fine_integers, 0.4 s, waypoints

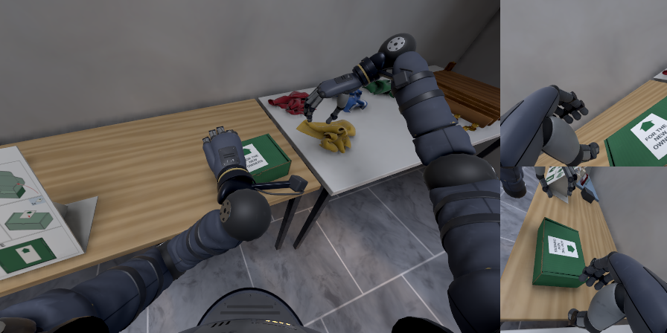R 608 -215 984, 0 14 -99, 5 99 14, 45, tips 15 17 124, 21 77 125, 4 77 126, -13 78 122, -27 80 110. L 452 53 988, 64 20 -74, -71 -21 -67, 46, tips 15 -17 124, 21 -77 125, 4 -77 125, -12 -78 121, -27 -80 110. Base. Head 0 49. Camera 128 0 1303, 66 0 -75, 0 -100 0
60766,-21506,98356,741,31320,2220,4540,1498,1685,12433,2122,7710,12537,395,7741,12575,-1283,7800,12151,-2745,7978,10966,45186,5314,98798,-20000,14812,-5676,4561,1490,-1657,12448,2089,-7711,12534,380,-7725,12511,-1237,-7771,12143,-2709,-7995,10957,0,0,0,9,8489

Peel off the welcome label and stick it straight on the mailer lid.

done
